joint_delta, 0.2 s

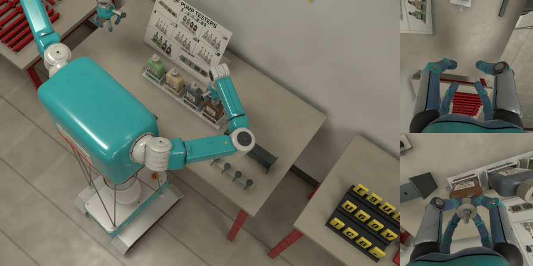R joints 64 47 -54 103 78 -99 30, 456 -193 163, 1 0 -100, 83 56 1, 29, tips 0 -21 122, 21 0 122, 0 22 123, -22 0 122. L joints 85 94 -73 125 -73 88 -70, 351 362 277, -1 1 -100, -49 -87 0, 50, tips 0 31 123, 31 0 123, 0 -32 123, -32 0 123. Torso joints 474. Base. Camera -311 -728 1796, 33 26 -91, 69 -72 4

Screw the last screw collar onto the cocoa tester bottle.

R485489524496487482788485t500514493i480500490m500479490r520500490 Lt500500500i500500500m500501500r499500500 B500500500
